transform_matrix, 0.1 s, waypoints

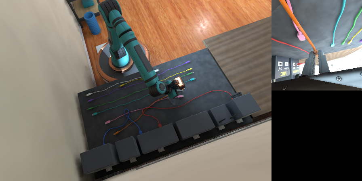R 556 518 63, -25 72 -65, -95 -33 1, 10. Camera 1003 342 1133, -38 -11 -92, -3 99 -11
matrix: 0.205 -0.946 -0.252 0.556 -0.612 -0.325 0.721 0.518 -0.764 0.006 -0.645 0.063; gripper: 0.010

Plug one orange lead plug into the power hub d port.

matrix: -0.060 -0.996 0.066 0.596 -0.643 0.089 0.760 0.515 -0.763 0.003 -0.646 0.072; gripper: 0.000
